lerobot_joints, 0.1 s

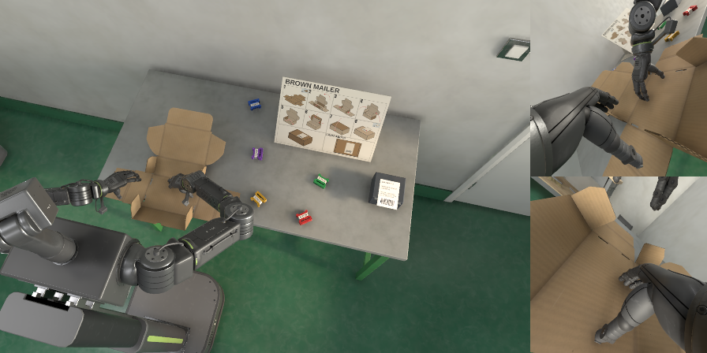R joints 53 33 -93 87 78 -30 -29, 447 -33 793, 1 3 -100, 23 97 3, 81, tips 13 -10 103, 18 89 104, 3 90 105, -10 90 102, -24 88 86. L joints 22 60 -65 135 5 -50 52, 376 125 906, 19 -9 -98, -83 52 -21, 81, tips 13 11 103, 18 -89 104, 4 -89 105, -11 -90 102, -24 -88 86. Torso joints 802. Base. Camera -38 -548 2237, 39 12 -91, 24 -97 -3
{"right_j1.pos": 53.4, "right_j2.pos": 33.0, "right_j3.pos": -93.5, "right_j4.pos": 86.6, "right_j5.pos": 78.0, "right_j6.pos": -30.0, "right_j7.pos": -29.4, "right_grip.pos": 100, "right_thumb_x.pos": 12.7, "right_thumb_y.pos": -9.9, "right_thumb_z.pos": 102.6, "right_index_x.pos": 18.0, "right_index_y.pos": 89.0, "right_index_z.pos": 104.1, "right_middle_x.pos": 2.7, "right_middle_y.pos": 89.8, "right_middle_z.pos": 105.1, "right_ring_x.pos": -10.5, "right_ring_y.pos": 90.4, "right_ring_z.pos": 102.3, "right_little_x.pos": -24.0, "right_little_y.pos": 87.7, "right_little_z.pos": 85.9, "left_j1.pos": 22.3, "left_j2.pos": 60.4, "left_j3.pos": -65.3, "left_j4.pos": 134.8, "left_j5.pos": 5.3, "left_j6.pos": -50.0, "left_j7.pos": 52.0, "left_grip.pos": 100, "left_thumb_x.pos": 12.5, "left_thumb_y.pos": 11.1, "left_thumb_z.pos": 102.9, "left_index_x.pos": 18.0, "left_index_y.pos": -88.8, "left_index_z.pos": 104.1, "left_middle_x.pos": 3.6, "left_middle_y.pos": -89.4, "left_middle_z.pos": 104.9, "left_ring_x.pos": -10.5, "left_ring_y.pos": -90.1, "left_ring_z.pos": 102.1, "left_little_x.pos": -23.7, "left_little_y.pos": -87.9, "left_little_z.pos": 85.7, "t1.pos": 801.6, "forward.pos": 0.0, "left.pos": 0.0, "turn_left.pos": 0.0}

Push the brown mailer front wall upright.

{"right_j1.pos": 53.0, "right_j2.pos": 32.5, "right_j3.pos": -93.6, "right_j4.pos": 85.6, "right_j5.pos": 78.2, "right_j6.pos": -29.8, "right_j7.pos": -29.6, "right_grip.pos": 100, "right_thumb_x.pos": 15.0, "right_thumb_y.pos": -6.6, "right_thumb_z.pos": 103.7, "right_index_x.pos": 18.8, "right_index_y.pos": 89.3, "right_index_z.pos": 104.3, "right_middle_x.pos": 0.8, "right_middle_y.pos": 90.1, "right_middle_z.pos": 105.5, "right_ring_x.pos": -10.5, "right_ring_y.pos": 90.6, "right_ring_z.pos": 101.8, "right_little_x.pos": -24.0, "right_little_y.pos": 88.1, "right_little_z.pos": 85.5, "left_j1.pos": 5.8, "left_j2.pos": 51.2, "left_j3.pos": -66.0, "left_j4.pos": 139.2, "left_j5.pos": -25.4, "left_j6.pos": -59.4, "left_j7.pos": 64.3, "left_grip.pos": 100, "left_thumb_x.pos": 12.5, "left_thumb_y.pos": 11.0, "left_thumb_z.pos": 103.0, "left_index_x.pos": 18.0, "left_index_y.pos": -88.9, "left_index_z.pos": 104.0, "left_middle_x.pos": 3.6, "left_middle_y.pos": -89.4, "left_middle_z.pos": 104.9, "left_ring_x.pos": -10.6, "left_ring_y.pos": -90.1, "left_ring_z.pos": 102.1, "left_little_x.pos": -23.7, "left_little_y.pos": -87.9, "left_little_z.pos": 85.8, "t1.pos": 801.1, "forward.pos": 0.1, "left.pos": 0.0, "turn_left.pos": 0.0}
